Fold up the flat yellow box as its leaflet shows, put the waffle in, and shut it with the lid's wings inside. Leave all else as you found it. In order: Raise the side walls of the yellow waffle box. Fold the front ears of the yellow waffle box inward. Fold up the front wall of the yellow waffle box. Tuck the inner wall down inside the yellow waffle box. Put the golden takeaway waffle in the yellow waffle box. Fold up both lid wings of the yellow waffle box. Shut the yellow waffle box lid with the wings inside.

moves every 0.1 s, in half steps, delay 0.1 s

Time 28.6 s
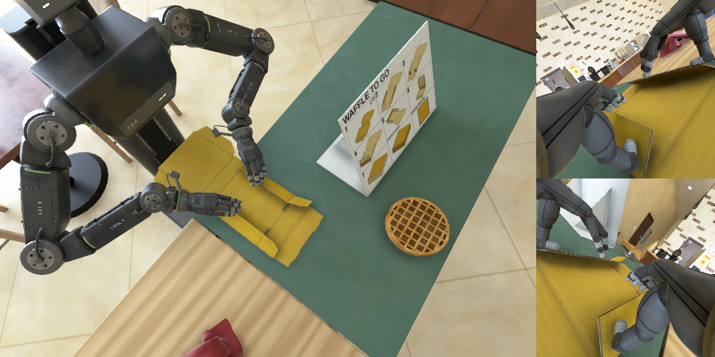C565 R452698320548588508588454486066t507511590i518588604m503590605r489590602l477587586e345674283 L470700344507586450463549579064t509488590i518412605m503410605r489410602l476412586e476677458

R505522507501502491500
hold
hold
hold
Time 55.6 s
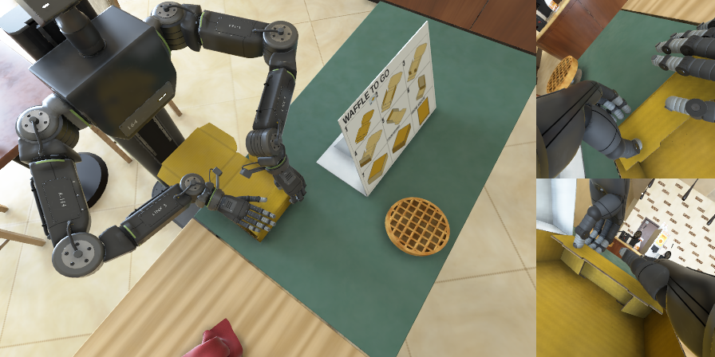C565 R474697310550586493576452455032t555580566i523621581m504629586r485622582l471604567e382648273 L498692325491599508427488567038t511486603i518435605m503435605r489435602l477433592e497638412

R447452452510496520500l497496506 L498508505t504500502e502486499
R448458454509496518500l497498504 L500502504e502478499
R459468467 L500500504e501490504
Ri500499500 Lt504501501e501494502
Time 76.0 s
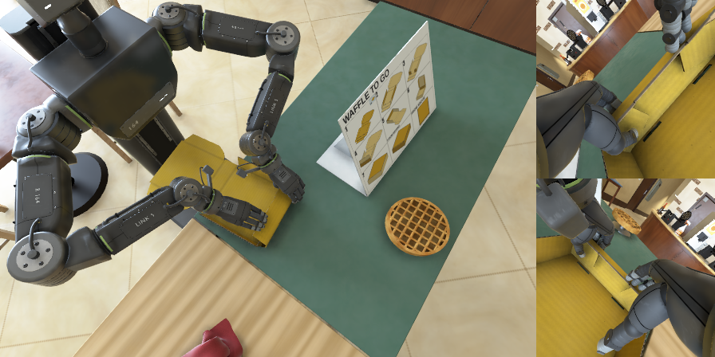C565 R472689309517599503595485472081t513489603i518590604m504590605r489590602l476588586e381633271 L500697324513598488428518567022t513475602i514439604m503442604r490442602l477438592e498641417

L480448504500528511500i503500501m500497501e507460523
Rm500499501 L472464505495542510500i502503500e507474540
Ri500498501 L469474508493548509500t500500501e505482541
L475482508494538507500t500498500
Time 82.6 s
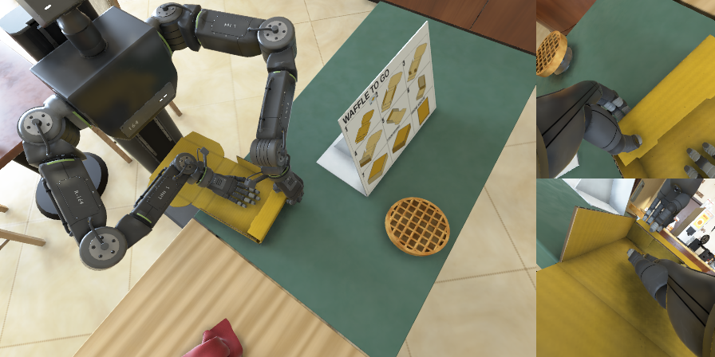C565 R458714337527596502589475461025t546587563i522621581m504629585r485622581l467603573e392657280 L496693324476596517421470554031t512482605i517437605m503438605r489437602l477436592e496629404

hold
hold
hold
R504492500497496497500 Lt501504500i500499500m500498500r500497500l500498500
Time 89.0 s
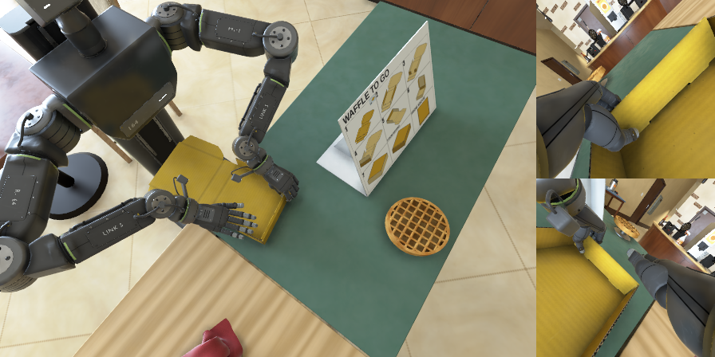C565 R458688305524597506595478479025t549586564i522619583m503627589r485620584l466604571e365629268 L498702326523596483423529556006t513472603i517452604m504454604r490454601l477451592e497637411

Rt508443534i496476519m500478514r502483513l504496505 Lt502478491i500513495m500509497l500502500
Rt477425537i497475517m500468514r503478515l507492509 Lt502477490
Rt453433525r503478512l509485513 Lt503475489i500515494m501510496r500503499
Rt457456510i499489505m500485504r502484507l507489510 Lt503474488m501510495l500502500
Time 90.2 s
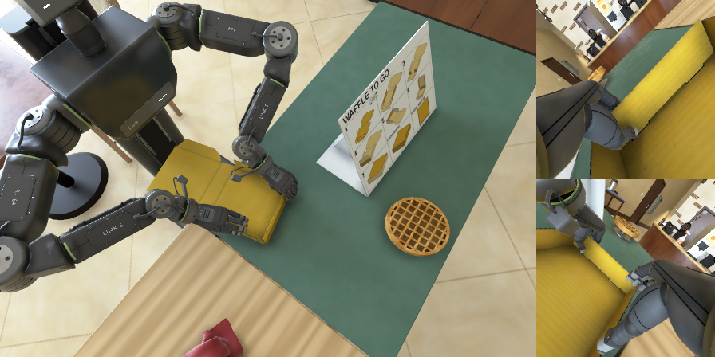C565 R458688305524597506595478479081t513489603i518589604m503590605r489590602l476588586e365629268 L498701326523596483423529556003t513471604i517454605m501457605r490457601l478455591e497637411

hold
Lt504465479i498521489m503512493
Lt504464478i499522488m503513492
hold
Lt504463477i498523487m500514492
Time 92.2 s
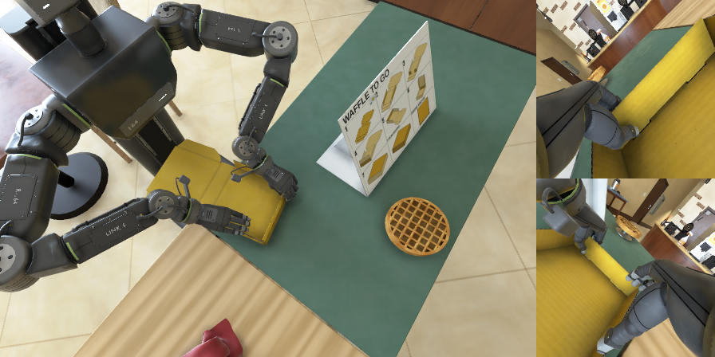C565 R462689305521598506597481482081t513489603i518589604m503590605r489590602l476588586e371626269 L498702326523596483423529556003t514470604i518454605m505456606r490457601l478455591e497637411

R556512500497486510500
R530518501498492505500
R511522500e521504505 Lr501503499
R503524501
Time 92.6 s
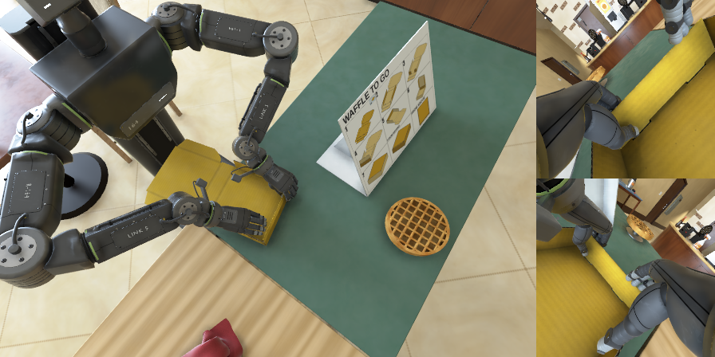C565 R470691305515599506598486490081t513489603i518589604m503590605r489590603l476588586e379624270 L498702326523596483423529556003t514470604i518454605m503456605r489457602l478455591e497637411

R499522503
R497520503
R497520503
R498520501 L500500500
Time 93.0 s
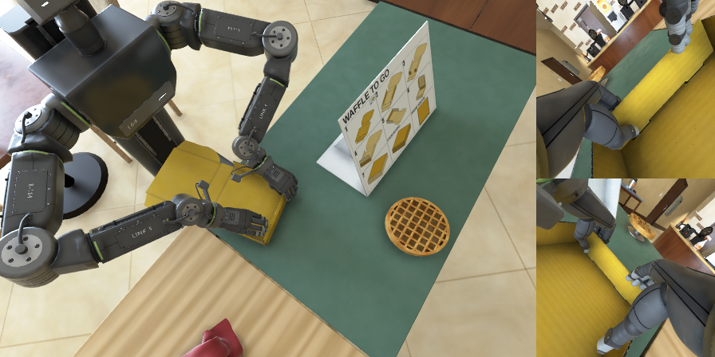C565 R471694305516599505598485490081t513489603i518589604m503590605r489592602l476588586e380626270 L498701326524596483423529556003t514470604i518454605m503457605r490458602l478455591e497637411

R499518503r501496501
Rr500494502 Lt501464478i498524486m501515490r500503499
Rr499491503
R498512501r498489503
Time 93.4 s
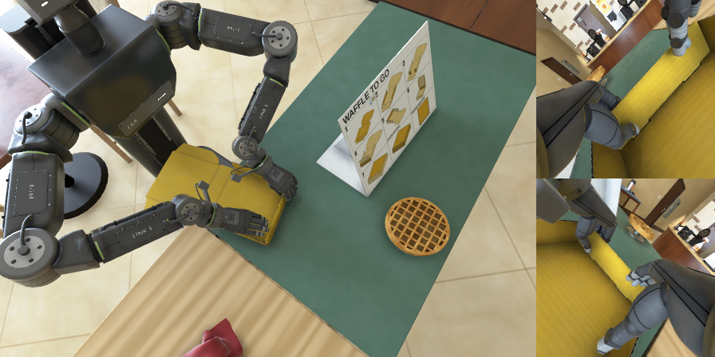C565 R471695305517598504598483490081t513489603i518589604m503590605r491597600l476588586e380628270 L498702326523596483423529556002t516469603i518453605m504456606r490458602l478455591e497637411

Rr498488504 Lt499466479i498525485m501516490r500503499
Rr498487504
Rr497486505
Rr497485505
Rr497483505
Rr497482505 Lt498466479r501504499
Rr497481505
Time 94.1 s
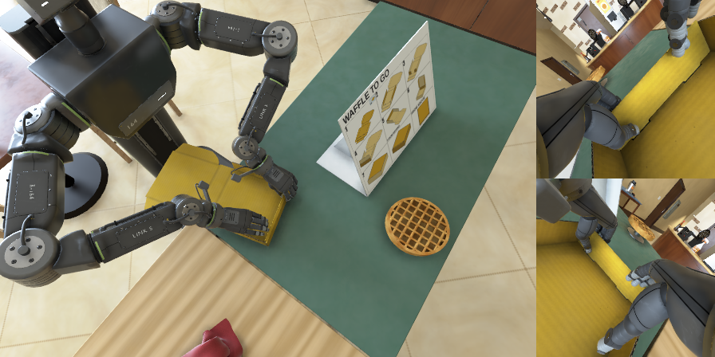C565 R471695305518598504598483491081t513489603i518589604m503590605r491596600l476588586e380628270 L498702326523596483423529556002t516469603i518453605m503456606r489458602l478455591e497637411

Rr497480505
Rr497479505
Rr497479505
Rr497478505 Lt497466480r501505498
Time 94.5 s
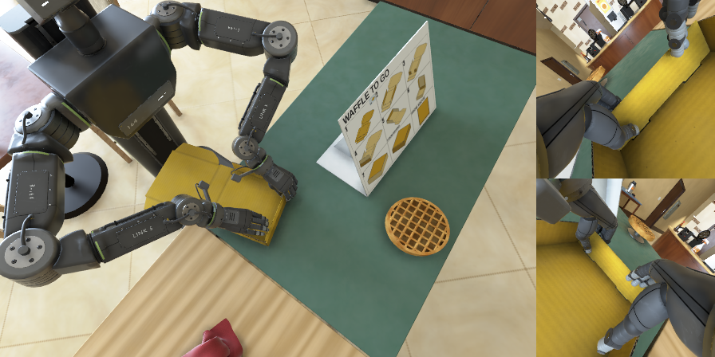C565 R471694305518598504598483491081t513489603i518589604m503590605r490595600l476588586e380628270 L498702326523596483423529556002t516469603i518453605m503456606r490458603l478455591e497637411

Rr497477505
Rr497476505
Rr497476505
Rr497475505
Rr498474505
hold
Rr498473504
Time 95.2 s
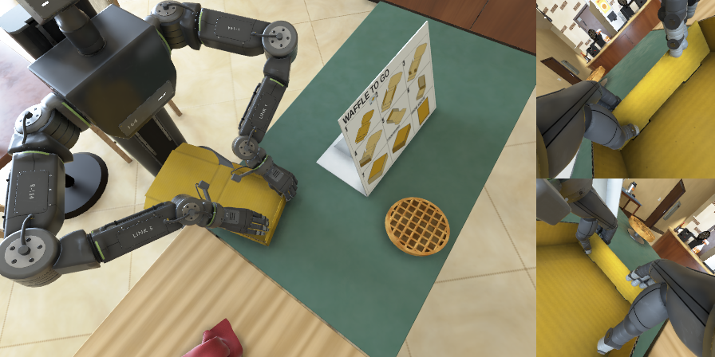C565 R471694305518598504598482492081t513490603i518589604m503590605r490593601l476588586e380627270 L498702326523596483423529556002t515469603i518453605m503457606r490459603l478455591e497637411

Rr498473504
Rr498472504 Lt496466480i498525485
hold
Rr498471504
Rr498470504
hold
Rr498469503
Rr499489501
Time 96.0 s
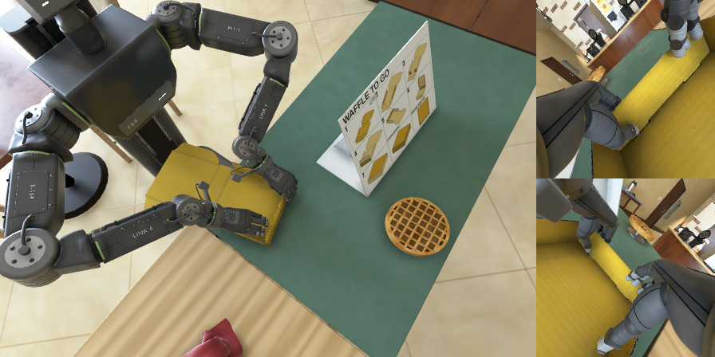C565 R471696305517598505598484491081t513490603i518589604m503590605r488572605l476588586e380628270 L498702326523596483423529556002t515470603i518453605m503457606r490459603l478455591e497637411

Rr500513499
Rr501519499
Rr501515498
Rr502513497
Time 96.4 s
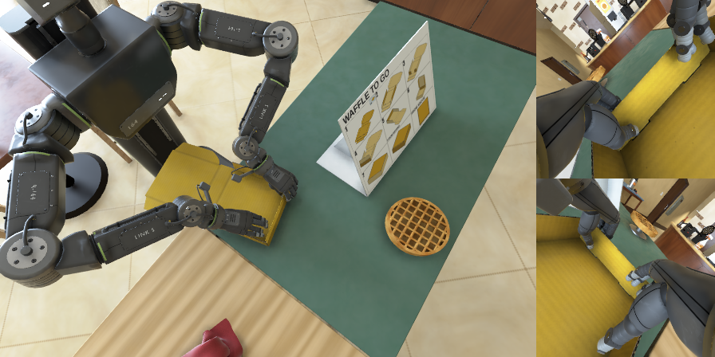C565 R471696305515599506598486490081t513490603i518589604m503590605r488580605l476588586e380627270 L498701326523596483423529556002t515469603i518453605m503457606r490459603l478455591e497636411

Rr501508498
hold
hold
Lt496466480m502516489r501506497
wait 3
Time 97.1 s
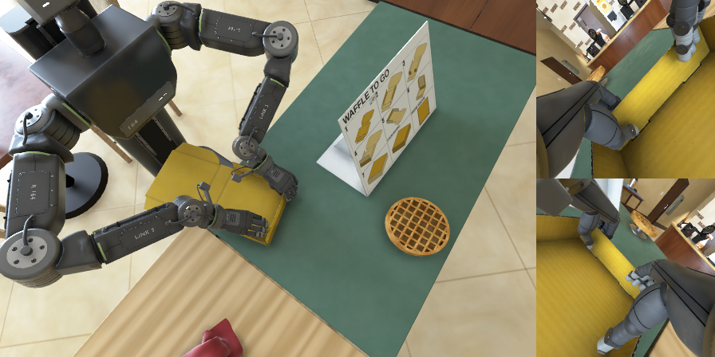C565 R471696305515599506599486490081t513490603i518589604m503590605r489590602l476588586e380627270 L498702326523596483423529556002t515470603i518453605m503457605r490459603l478455591e497636411

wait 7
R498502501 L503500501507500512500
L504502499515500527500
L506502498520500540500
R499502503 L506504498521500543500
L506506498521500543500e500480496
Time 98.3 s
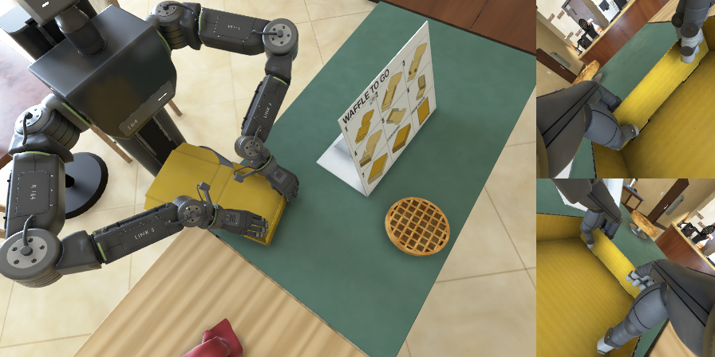C565 R470697305515599506598486490081t513490603i518589604m503590605r489590602l476588586e380628270 L498702326510599490420514558002t514470604i518454605m503457605r490459602l478455591e498634412

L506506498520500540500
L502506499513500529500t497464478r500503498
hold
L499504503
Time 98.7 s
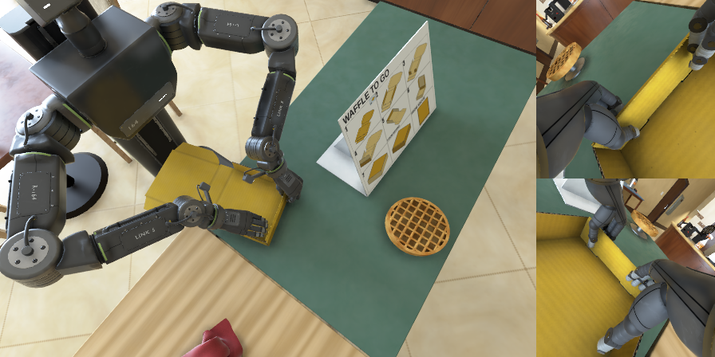C565 R470697305515599506599486490081t513490603i518589604m503590605r489590602l476588586e380628270 L499702325490599499419492558002t514472604i517456604m503458604r490461601l478455591e497632411

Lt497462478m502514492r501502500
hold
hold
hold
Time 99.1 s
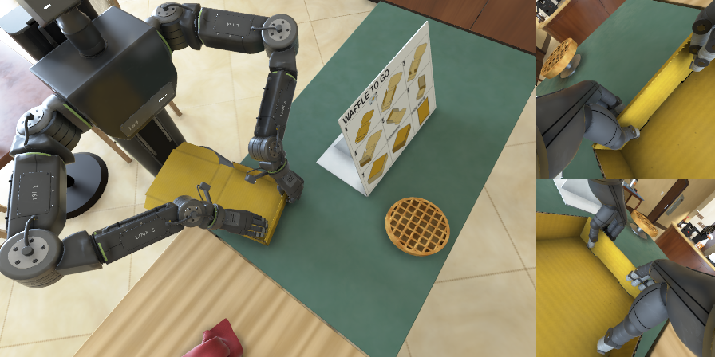C565 R470697305515599506599486490081t513490603i518589604m503590605r489590602l476588586e380628270 L499702325488599500419491558002t514472604i517456604m503458604r490461602l478455591e497632411

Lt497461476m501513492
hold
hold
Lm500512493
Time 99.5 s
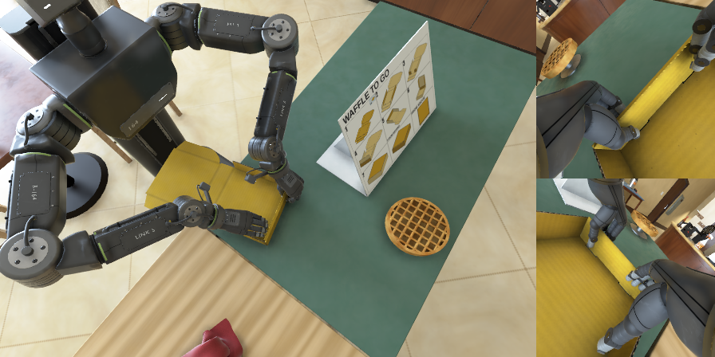C565 R470697305515599506599486490081t513490603i518589604m503590605r489590602l476588586e380628270 L499702325488599500419491558002t514472604i517456604m504458604r490461602l478455591e497632411

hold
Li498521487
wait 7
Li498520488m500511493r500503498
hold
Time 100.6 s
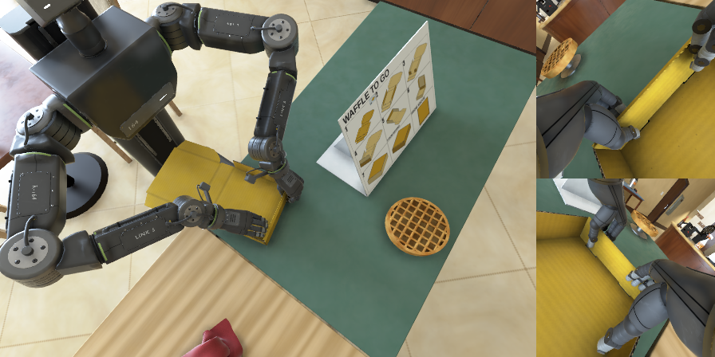C565 R470697305515599506599486490081t513490603i518589604m503590605r489590602l476588586e380628270 L499702325488599500419491558002t514472604i518456603m505458604r490461602l478455591e497632410

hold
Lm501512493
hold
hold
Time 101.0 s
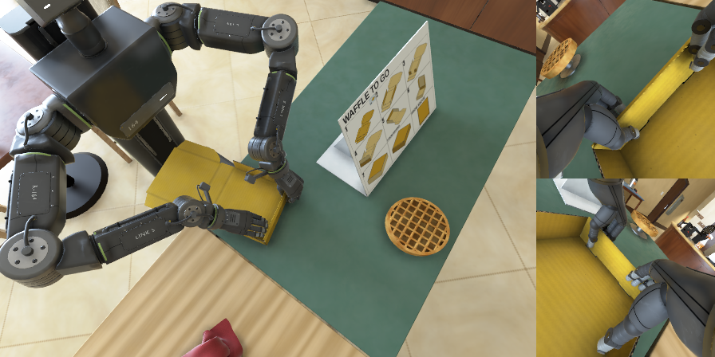C565 R470697305515599506599486490081t513490603i518589604m503590605r489590602l476588586e380628270 L499702325488599500419490558002t514472604i518456604m503458604r489461602l478455591e497632410

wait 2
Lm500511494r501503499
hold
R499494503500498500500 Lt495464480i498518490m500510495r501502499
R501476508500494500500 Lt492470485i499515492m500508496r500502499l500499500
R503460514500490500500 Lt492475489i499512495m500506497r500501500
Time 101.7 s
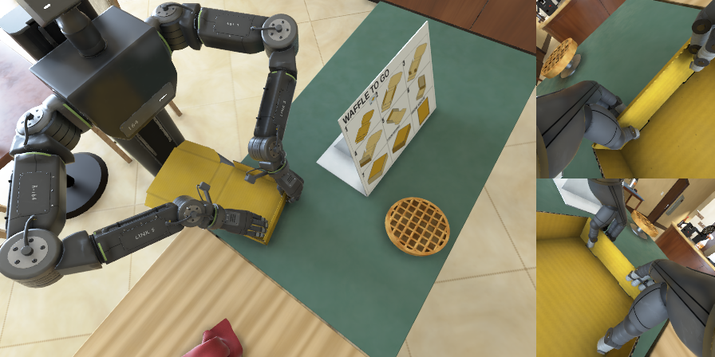C565 R470696305515599506599486491081t513490603i518589604m503590605r489590602l476588586e380627270 L499702325488599500419491558003t513473604i518456604m504458604r490461602l478455591e497632410

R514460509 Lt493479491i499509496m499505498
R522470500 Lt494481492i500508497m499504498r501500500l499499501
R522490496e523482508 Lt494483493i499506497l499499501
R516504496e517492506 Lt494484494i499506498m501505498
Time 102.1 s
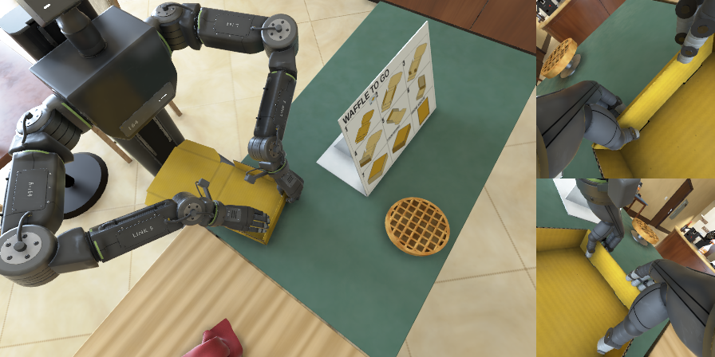C565 R473691306514599506599486494081t513490603i518589604m503590605r489590602l476588586e382623271 L499702325488599500419490558004t513473604i518456604m503458605r490460602l477454592e497632410

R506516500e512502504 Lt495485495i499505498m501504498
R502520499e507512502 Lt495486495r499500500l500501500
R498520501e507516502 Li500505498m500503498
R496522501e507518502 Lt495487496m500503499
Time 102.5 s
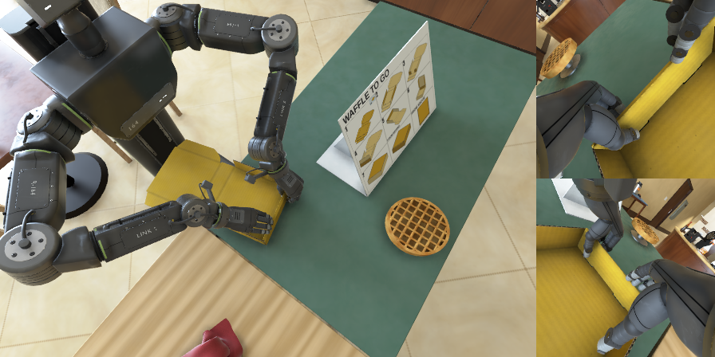C565 R474693305515599506599485495081t513490603i518589604m504591605r489590602l476588586e383623272 L499702325488599500419490558004t513473604i517455604m504458605r490460602l477454592e497632411

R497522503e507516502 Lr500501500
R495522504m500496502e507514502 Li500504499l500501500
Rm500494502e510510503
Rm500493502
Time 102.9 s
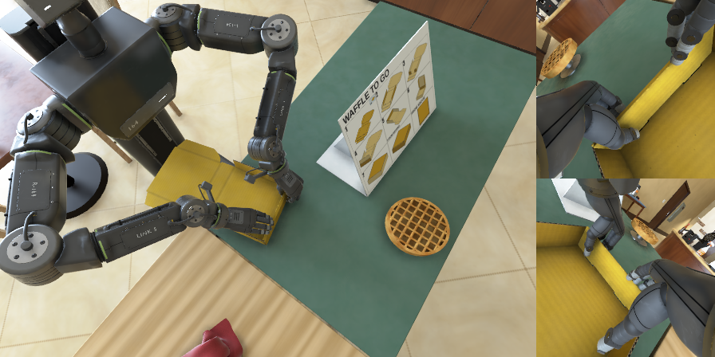C565 R474694305517598506598483494081t513489603i518591603m503595604r489591602l476588586e382626271 L498702325488599500419490558004t513473605i518454605m504457605r489459603l476455592e497632410

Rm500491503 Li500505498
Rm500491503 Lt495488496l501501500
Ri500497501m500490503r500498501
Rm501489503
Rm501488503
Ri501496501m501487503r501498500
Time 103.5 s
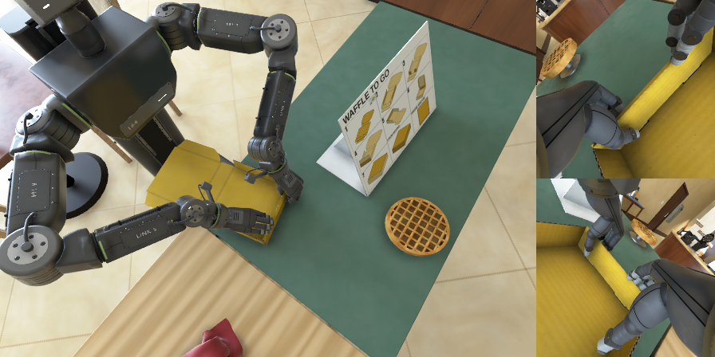C565 R474694305518598506598482494081t513489603i518590604m503594604r489591602l476588586e382626271 L498702325488599500419490558004t513473605i518455604m504457605r489459603l477456592e497632410

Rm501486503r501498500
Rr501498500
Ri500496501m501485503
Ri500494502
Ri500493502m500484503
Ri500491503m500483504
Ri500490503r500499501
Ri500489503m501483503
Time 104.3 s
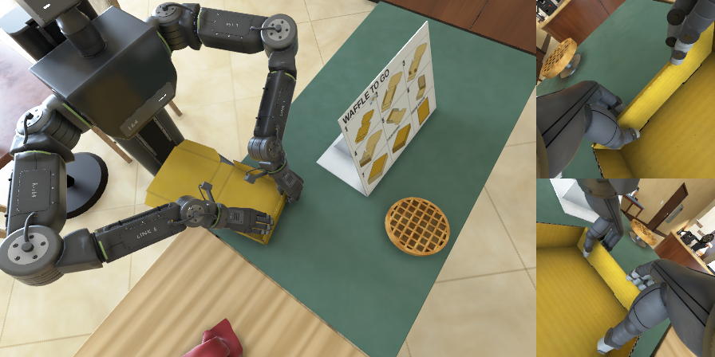C565 R474694305518598506598482494081t513490603i518589604m503593604r490590602l476588586e382626271 L498702325488599500419490558004t513473605i518455604m504457605r489460603l477456592e497632410

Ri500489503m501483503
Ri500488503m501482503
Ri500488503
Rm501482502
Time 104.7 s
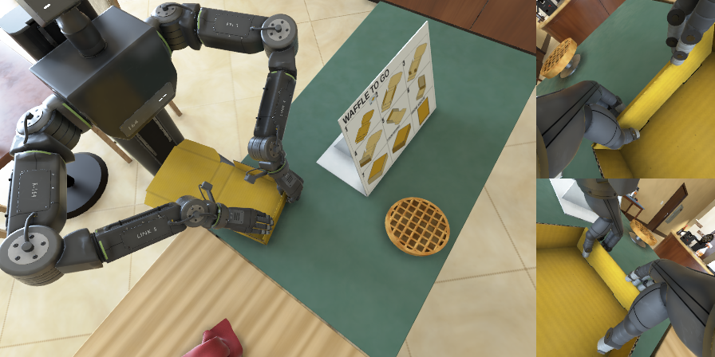C565 R474694305518598506598482494081t513490603i518587605m503591605r490589603l476588586e382626271 L499702325488599500419490558005t513473605i518455604m504457605r489460603l477456592e497632410

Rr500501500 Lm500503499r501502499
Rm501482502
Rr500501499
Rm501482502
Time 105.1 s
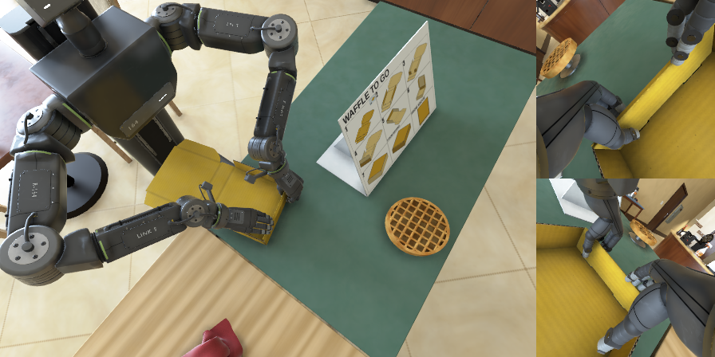C565 R475694305518598506598482494081t513490603i518587605m503591605r490590602l476588586e382626271 L499702325488599500419490558005t513473605i518455604m504457605r490460603l477456592e497632410

Rm501481502
hold
Rm501481501
Ri499489502 Lt497493498i500502500m500501500r500501499
Lt500499500i500501500m500501500r500501500
Lt500501500i500499500m500499500r500499500l500499500
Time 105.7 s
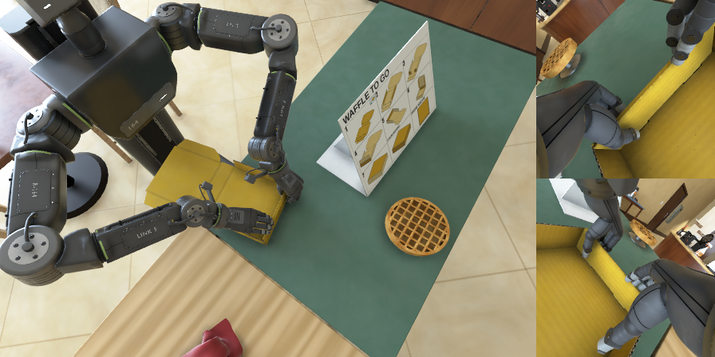C565 R475694305518598506598482494081t513490603i518587605m503591605r490590602l476588586e382626271 L499702325488599500419490558006t513474605i518454605m504457606r490460602l477456592e497632410

Rm501480501 Lt500502500i500499500m500498500r500498500l500498500
Lt499502500i500498500m500497500r500497500l500497500
Lt499502500i500497500m500497500r500496500l500496500
Rm502481501 Lt499506499i500491500m500489500r500490500l500492500
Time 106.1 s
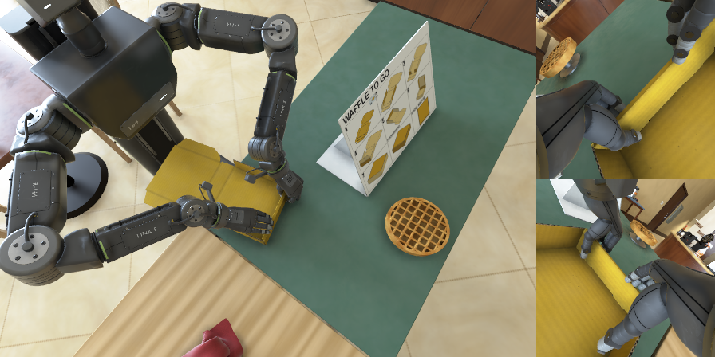C565 R474694305518598506598482495081t513490603i518586605m503590605r490590602l476588586e382626271 L499702326488599500419490558010t514477605i518453605m504454606r490458603l477454592e497632410

Lt499505499m500489500r500488500l500489500
Lt499502499
Lt500498500r500492500l500493500
L500498500i500499500
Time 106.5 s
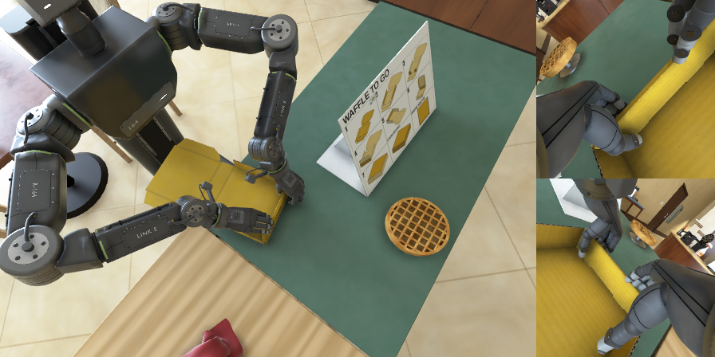C565 R474694305518598506598482495081t513490603i518586605m503590605r490590602l476588586e382626271 L499702326488599500419490558024t513480604i518444605m504443606r490445603l477443592e497632410

Lt500498500
Rm502481501 L500496500
hold
L500498500
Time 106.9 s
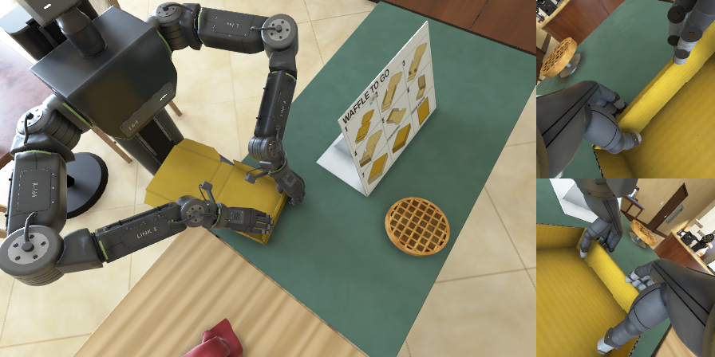C565 R474694305518598506598482495081t513490603i518586605m503590605r490590602l476588586e382626271 L499702326488599500419490558022t513478604i518444605m504443606r490442602l477441592e497632411

Ri499490502
Rm503481501
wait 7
Ri498490502
hold
hold
hold
